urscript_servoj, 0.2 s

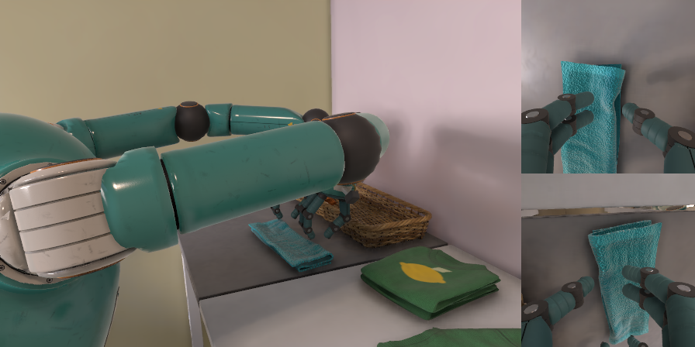R joints 120 39 -85 60 118 -85 -121, 583 -21 839, -24 23 -94, -94 20 28, 30, tips 0 -24 145, 12 23 146, -12 23 147. L joints 122 34 -88 49 -78 104 30, 603 127 838, -25 22 -94, 95 -15 -28, 31, tips 0 24 145, 12 -24 147, -12 -23 146. Torso joints 353. Base. Camera 52 -648 1181, 51 82 -24, 84 -54 -6
servoj([2.1005, 0.6749, -1.4771, 1.0488, 2.0656, -1.4839, -2.1101]) # right
rq_move(194) # right
set_thumb([0.000, -0.024, 0.145]) # right
set_index([0.012, 0.023, 0.146]) # right
set_middle([-0.012, 0.023, 0.147]) # right
servoj([2.1254, 0.5949, -1.5342, 0.8583, -1.3686, 1.8194, 0.5254]) # left
rq_move(193) # left
set_thumb([0.000, 0.024, 0.145]) # left
set_index([0.012, -0.024, 0.147]) # left
set_middle([-0.012, -0.023, 0.146]) # left
set_torso([0.353])
set_base([0.000, 0.000, 0.0000])

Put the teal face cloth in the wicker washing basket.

servoj([2.1399, 0.7229, -1.4989, 1.1672, 2.0292, -1.4278, -1.8678]) # right
rq_move(189) # right
set_index([0.012, 0.024, 0.146]) # right
set_middle([-0.012, 0.024, 0.146]) # right
servoj([2.1388, 0.6682, -1.5163, 0.9702, -1.3513, 1.7822, 0.7568]) # left
rq_move(188) # left
set_thumb([0.000, 0.026, 0.145]) # left
set_index([0.012, -0.025, 0.147]) # left
set_middle([-0.012, -0.025, 0.147]) # left
set_base([0.000, 0.000, -0.0001])
